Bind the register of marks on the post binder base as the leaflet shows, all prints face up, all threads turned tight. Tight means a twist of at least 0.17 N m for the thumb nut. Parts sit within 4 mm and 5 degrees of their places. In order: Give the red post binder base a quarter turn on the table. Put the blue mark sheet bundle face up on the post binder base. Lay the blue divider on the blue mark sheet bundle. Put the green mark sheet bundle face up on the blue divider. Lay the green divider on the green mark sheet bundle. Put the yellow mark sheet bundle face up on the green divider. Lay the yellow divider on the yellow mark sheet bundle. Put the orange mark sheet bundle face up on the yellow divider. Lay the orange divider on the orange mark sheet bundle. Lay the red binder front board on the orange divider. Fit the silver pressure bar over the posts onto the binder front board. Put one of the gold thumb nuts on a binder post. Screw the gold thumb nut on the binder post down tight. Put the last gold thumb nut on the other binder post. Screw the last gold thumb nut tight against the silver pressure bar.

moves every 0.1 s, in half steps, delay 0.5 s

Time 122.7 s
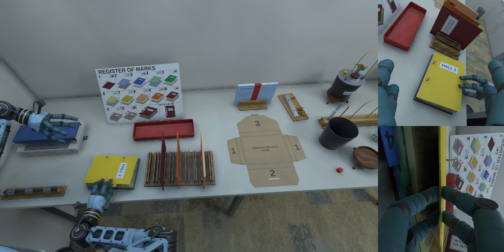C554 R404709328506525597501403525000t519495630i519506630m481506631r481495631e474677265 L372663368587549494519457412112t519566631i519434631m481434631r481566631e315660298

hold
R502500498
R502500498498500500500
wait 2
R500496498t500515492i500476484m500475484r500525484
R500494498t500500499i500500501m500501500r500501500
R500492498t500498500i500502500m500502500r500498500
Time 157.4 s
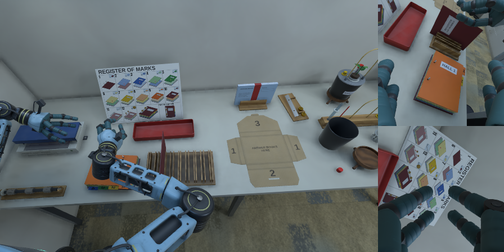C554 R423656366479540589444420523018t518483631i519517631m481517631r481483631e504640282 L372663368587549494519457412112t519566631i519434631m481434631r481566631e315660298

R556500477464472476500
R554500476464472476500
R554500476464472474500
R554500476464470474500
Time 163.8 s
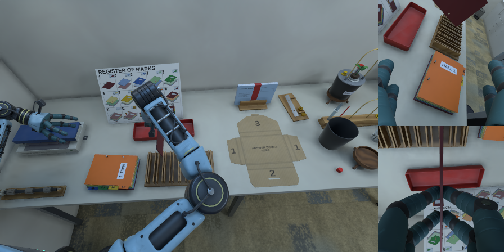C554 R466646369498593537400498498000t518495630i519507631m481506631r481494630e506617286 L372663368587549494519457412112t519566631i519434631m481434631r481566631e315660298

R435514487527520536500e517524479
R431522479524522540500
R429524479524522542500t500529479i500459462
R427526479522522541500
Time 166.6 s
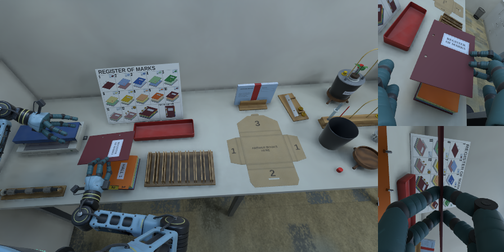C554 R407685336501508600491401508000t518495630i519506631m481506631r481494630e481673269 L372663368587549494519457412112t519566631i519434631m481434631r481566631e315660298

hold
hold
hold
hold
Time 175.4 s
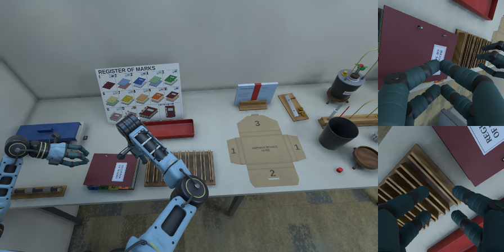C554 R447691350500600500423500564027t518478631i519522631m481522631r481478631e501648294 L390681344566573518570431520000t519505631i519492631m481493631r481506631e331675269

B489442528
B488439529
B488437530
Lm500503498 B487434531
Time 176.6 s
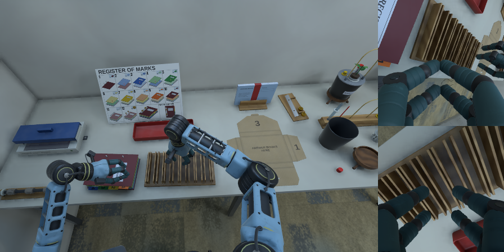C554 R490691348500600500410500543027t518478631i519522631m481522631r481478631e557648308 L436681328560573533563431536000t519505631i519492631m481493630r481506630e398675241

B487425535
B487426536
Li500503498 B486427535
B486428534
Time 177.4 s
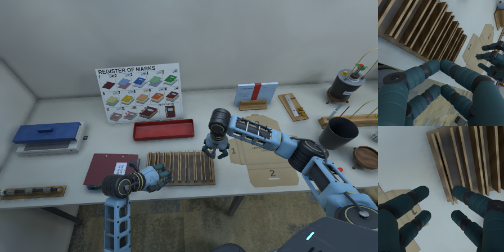C554 R527691355500600500403500524027t518478631i519522631m481522631r481478631e600648329 L478681324552573545554431548000t519505631i519492631m481493630r481506630e459675231

B488438529
Lt500498499 B488441528
B489444527
B490446526
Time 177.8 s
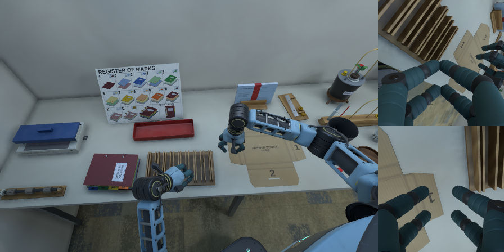C554 R543691361500600500401500514027t518478631i519522631m481522631r481478631e619648342 L498681325547573550549431554000t519505631i519491631m481493630r481506630e488675231

B490450524
Li500504499 B491454522
B492458520
B492461518
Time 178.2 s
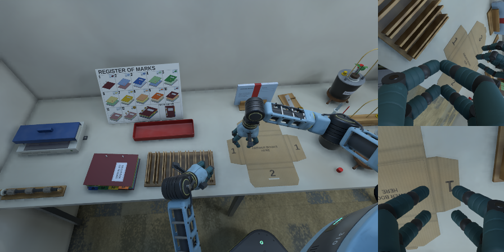C554 R558691367500600500400500505027t518478631i519522631m481522631r481478631e633648355 L515681328542573554545431558000t519505630i519492630m481493630r481506630e513675233

B493465516
B494470514
B495474512
B495479510
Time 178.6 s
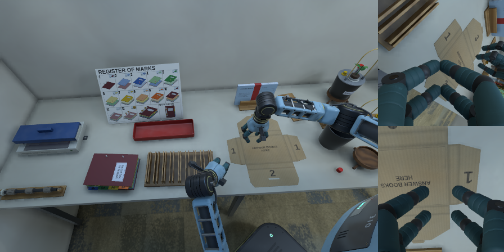C554 R568691374500600500400500498027t518478631i519522631m481522631r481478631e644648366 L529681331539573557540431561000t519505630i519492630m481493630r481506630e532675236

B496484508
B497488506
B499492504
hold
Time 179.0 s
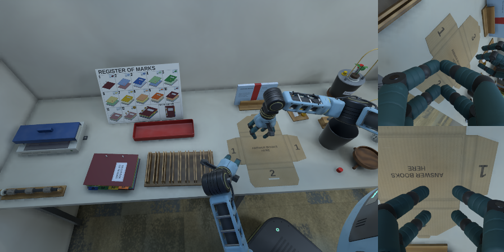C554 R575691378500600500400500494027t518478631i519522631m481522631r481478631e651648373 L538681334536573558538432562000t519505630i519492631m481493630r481506630e545675239

hold
hold
hold
hold
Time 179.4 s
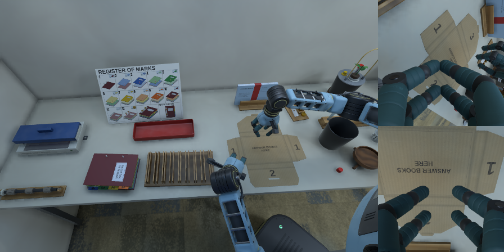C554 R578691380500600500400500492027t518478631i519522631m481522631r481478631e654648377 L542681335535573559536431563000t519505630i519492631m481493630r481506630e550675240

hold
hold
hold
R507500504
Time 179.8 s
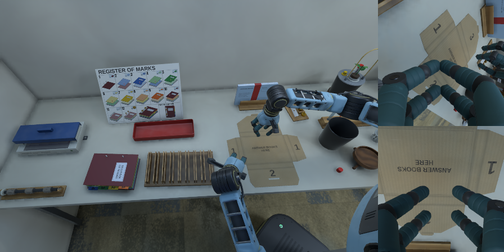C554 R578691380500600500400500491027t518478631i519522631m481522631r481478631e654648377 L541681335535573559536431563000t519505630i519492631m481493630r481506630e550675240

R535500528
R568504555
R592504578
R604506587500502500500
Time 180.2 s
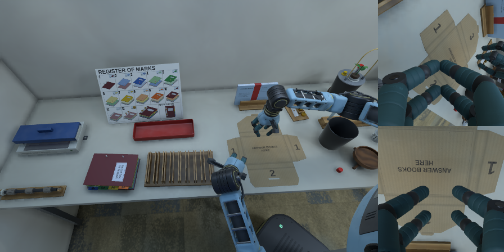C554 R578691380500600500400500492027t518478631i519522631m481522631r481478631e654648377 L542681335535573559536431563000t519505630i519492631m481493630r481506630e550675240

R608506590
R608506590
R606506589
R606506589
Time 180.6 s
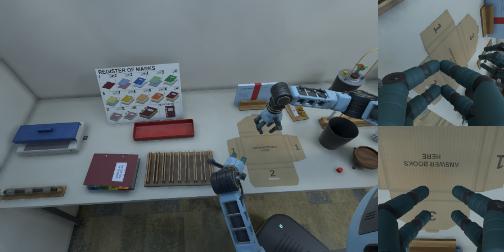C554 R586692387500600500400500491027t518478631i519522631m481522631r481478631e662647378 L542681335535573559536431563000t519505630i519492631m481493630r481506630e550675240

R606504589 Li500503498
R606504589
R608504590500502498500
R606506589
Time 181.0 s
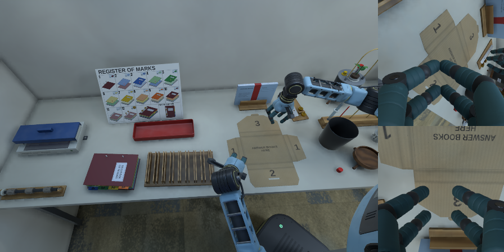C554 R603693403499600500400499492027t518478631i519522631m481522631r481478631e677644380 L542681335535573559536431563000t519505630i519492631m481493630r481506630e550675240

R608506590
R606504589502502500500
R606504589
R601504584
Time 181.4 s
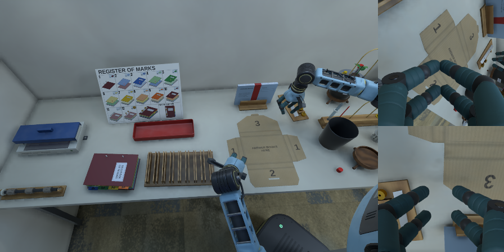C554 R620694418499600499400499493027t518478631i519522631m481522631r481478631e687640380 L542681335535573559536431563000t519505630i519492630m481493630r481506630e550675240

R573502560
hold
hold
R502498498
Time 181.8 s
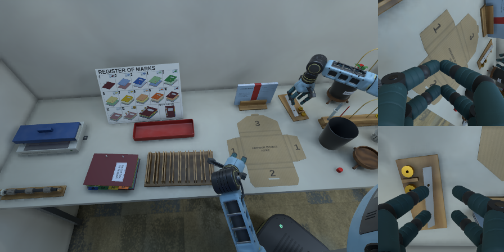C554 R637695433499600499400499494027t518478631i519522631m481522631r481478631e692637379 L542681335535573559536431563000t519505630i519492630m481493630r481506630e550675240

hold
hold
hold
Li500504499
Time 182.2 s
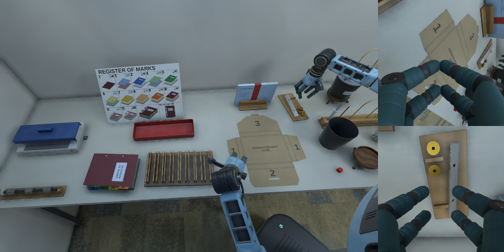C554 R646696441499600500400499494027t518478631i519522631m481522631r481478631e692636379 L542681336535573559536431563000t519505630i519492630m481493630r481506630e550675240

R497498495 Lm500503499r500497499
hold
hold
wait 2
R486516497
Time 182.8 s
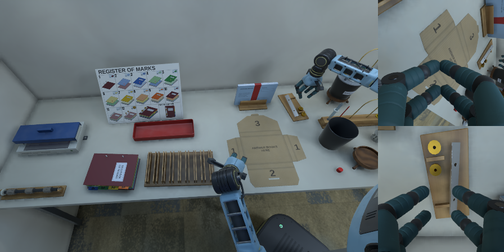C554 R647696441500600500400500494027t518478631i519522631m481522631r481478631e692636379 L542681336535573559536431563000t519505630i519492630m481493630r481506630e550675240

R474534499500498500500
R463550501
R461552502500498498500 Lm500504499
R471538500
R484520499 Lr500496499
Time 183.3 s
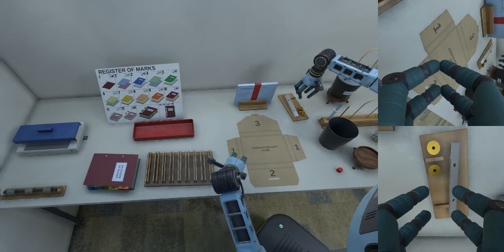C554 R646696441500600500400500494027t518478631i519522631m481522631r481478631e691636379 L542681335535573559536431563000t519505630i519492631m481493630r481506630e550675240

hold
hold
hold
hold
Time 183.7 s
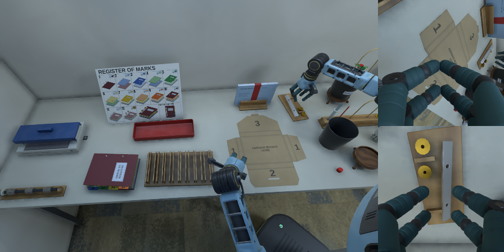C554 R641704442500600499400500493027t518478631i519522631m481522631r481478631e685640380 L542681336535573559536431563000t519505630i519492631m481493630r481506630e550675240

R500514502
R498530508502498502500
R499542506
R499546504
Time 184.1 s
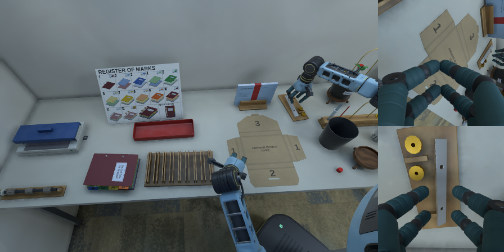C554 R639705442500600500400500493027t518478631i519522631m481522631r481478631e684641380 L542681335535573559536431563000t519505630i519492631m481493631r481506631e550675240

R500540500e482508500
R498532498
R496520497
R495510497 Lr500497498
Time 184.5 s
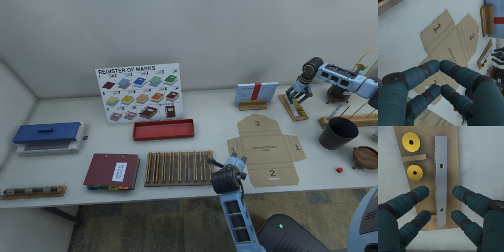C554 R639709443500600500400500492027t518478631i519522631m481522631r481478631e682642380 L542681335535573559536431563000t519505630i519492631m481493631r481506631e550675240

R493506496
R491504496
R493504496
R493504496
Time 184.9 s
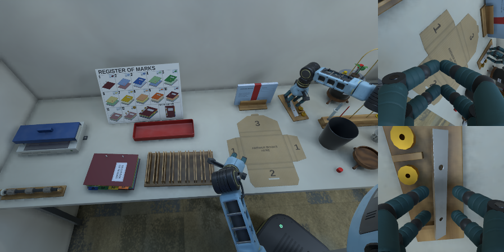C554 R639715443499600500400499492027t518478631i519522631m481522631r481478631e679643380 L542681336535573559536431563000t519505630i519492631m481493631r481506631e550675240

hold
hold
hold
R505496497500496500500
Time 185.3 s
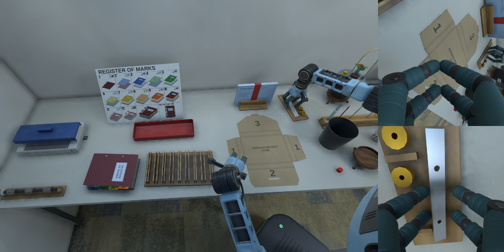C554 R638717443499600500400499492027t518478631i519522631m481522631r481478631e678644380 L542681335535573559536431563000t519505630i519492631m481493631r481507630e550675240

R507494497500492500500
R511496498
R511498498
R509502498
R505504497 Lt500499499
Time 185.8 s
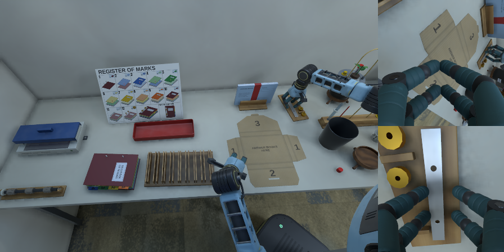C554 R637717443499600500400500491028t518478631i519522631m481522631r481478631e677644380 L542681335535573559536431563000t519505630i519492631m481493631r481507630e550675240

hold
hold
hold
Rt500505500i500495500m500495500r500505500
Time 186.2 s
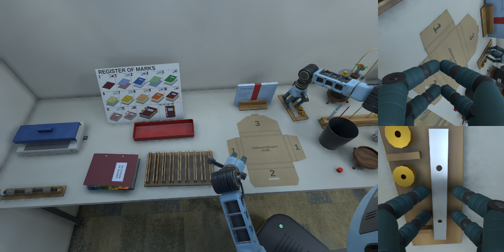C554 R639717443499600500401499488028t518478631i519522631m481522631r481478631e679644380 L542681335535573559536431563000t519505630i519492631m481493631r481507630e550675240

hold
Rt500505500i500495500m500495500r500505500
R498500498t500505500i500495500m500495500r500506500
Rt500505500i500495500m500495500r500506500
Rt500505500i500495500m500495500
Rt500502499i500497499m500497499r500503499
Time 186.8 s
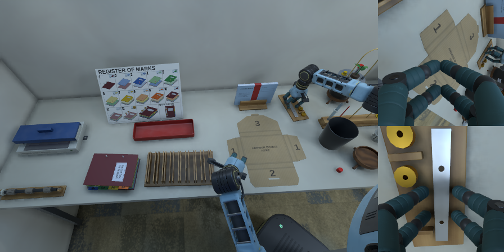C554 R639717443500600500401500488024t518480631i519520631m481520631r481480631e678644380 L542681335535573559536431563000t519506630i519492630m481493631r481507630e550675240

Rt500505497i500491496m500491496r500509496
R498498498
R500490498t500505498 Lt500498500
R501484496
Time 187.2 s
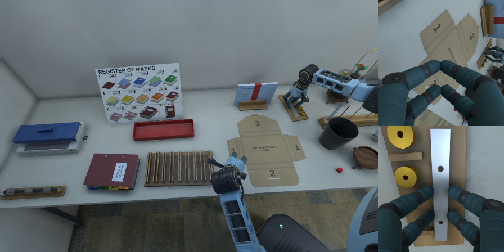C554 R639717443500600500401500488014t518485632i519515632m481515632r481484632e678644380 L542681335535573559536431563000t519506630i519492630m481493631r481507630e550675240

R500476498t500502500i500496499m500495499r500506498
R501476496t500503499i500495498m500494498r500507497
Rt500504498i500493497m500493497r500508496 Lt500498499
Rt500505498i500492496m500492496r500510496
Ri500491496m500490496r500511496
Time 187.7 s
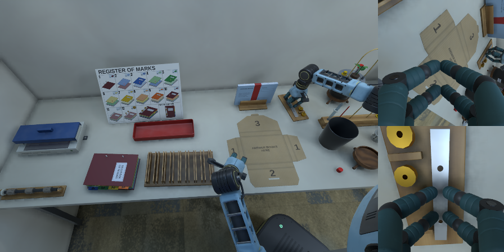C554 R639717443500600500401500488004t518489629i519509629m481509629r481489629e679644380 L542681335535573559536431563000t519506630i519492630m481493631r481507630e550675240

Rt500506498i500490495m500489495r500512495 Lt500498499
hold
R501492496
R501462496
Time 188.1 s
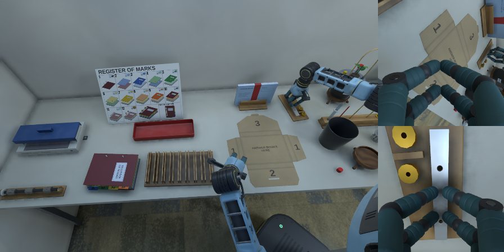C554 R639714443499600500401500488003t518489629i519509629m481509629r481490629e680643380 L542681335535573559536431563000t519505631i519492630m481493631r481507630e550675240

R497430495
R487404485
R474400470
R448420444
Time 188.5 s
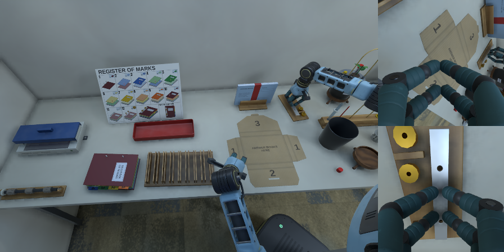C554 R639714443499600500401499488003t518490629i519509629m481509629r481490630e680643380 L542681336535573559536431563000t519505630i519492630m481493631r481507630e550675240

R424446421
R408470403
R402482394e484510501
R398488391e473514503
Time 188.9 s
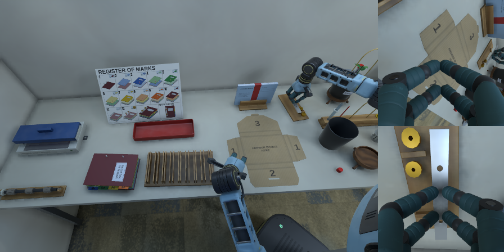C554 R638703442499600500401500488003t518490629i519509629m481509629r481490630e684639381 L542681336535573559536431563000t519505630i519492630m481493631r481507630e550675240

R398492391e461518502
R396492391e451522502
R396492391
R396490393
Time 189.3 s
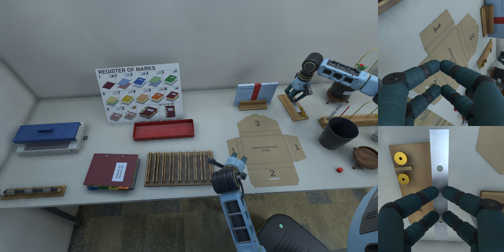C554 R626695430500600501401500488003t518490629i519509629m481509629r481490630e685639380 L542681335535573559536431563000t519505630i519492630m481493631r481507630e550675240

R398490391
R398490393
R398490393
R400492393
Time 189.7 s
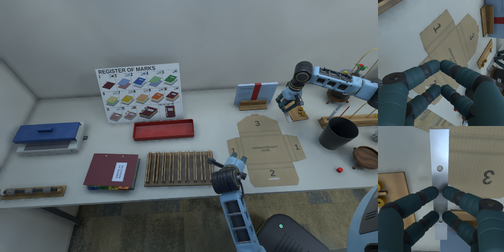C554 R610693413500600501401500489003t518490629i519509629m481509629r481490630e678642380 L542681335535573559536431563000t519505630i519492630m481493631r481507630e550675240

R405492398
R432492427
R462494457
hold
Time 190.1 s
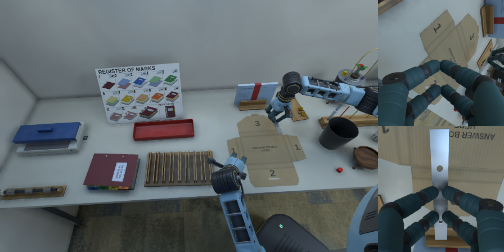C554 R593692396500600501401500489003t518490629i519509629m481509629r481490630e666646379 L542681335535573559536431563000t519505630i519492630m481493631r481507630e550675240

hold
hold
hold
hold
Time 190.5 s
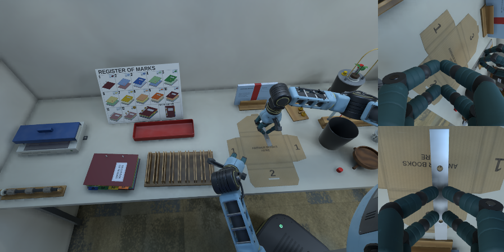C554 R579691381500600501401500489003t518490629i519509629m481509629r481490630e654648376 L542681335535573559536431563000t519505630i519492630m481493631r481507630e550675240

hold
R504500501 Li500503499
hold
hold
